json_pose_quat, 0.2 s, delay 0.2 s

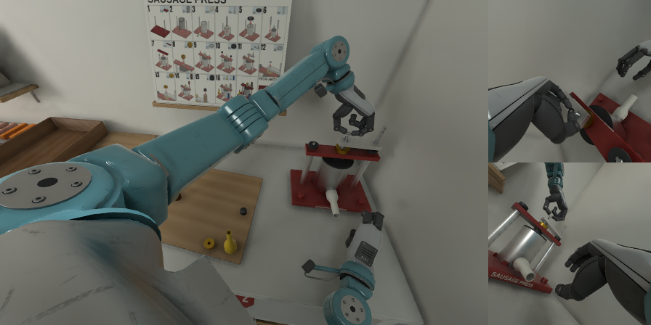R 518 53 84, 81 24 -54, 56 -1 83, 40, tips 15 19 124, 21 74 125, 4 74 125. L 645 203 234, 2 -1 -100, -47 88 -2, 3, tips 17 -33 107, 19 -59 108, 6 -45 65. Base. Head 47 42. Camera 110 61 553, 50 54 -67, 74 -68 0
{"right": {"position": [0.518, 0.053, 0.084], "rotation": [0.254, 0.584, 0.655, 0.407], "gripper": 0.040, "thumb": [0.015, 0.019, 0.124], "index": [0.021, 0.074, 0.125], "middle": [0.004, 0.074, 0.125]}, "left": {"position": [0.645, 0.203, 0.234], "rotation": [0.010, -0.242, 0.970, -0.006], "gripper": 0.003, "thumb": [0.017, -0.033, 0.107], "index": [0.019, -0.059, 0.108], "middle": [0.006, -0.045, 0.065]}, "base": [0.000, 0.000, 0.000], "head": [0.827, 0.739]}

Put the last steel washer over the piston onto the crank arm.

{"right": {"position": [0.518, 0.054, 0.084]}, "left": {"position": [0.645, 0.204, 0.231], "rotation": [0.013, -0.242, 0.970, -0.007], "gripper": 0.000, "thumb": [0.018, -0.036, 0.106], "index": [0.019, -0.055, 0.106]}}
